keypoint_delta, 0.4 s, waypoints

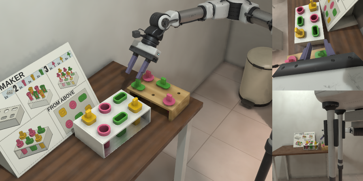R -15 849 1103, -46 70 -55, -77 -1 64, 42. Base. Camera 998, 0 65 76, 100 1 0

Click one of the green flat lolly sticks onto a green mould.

R527518534502499499501499497 B500500500
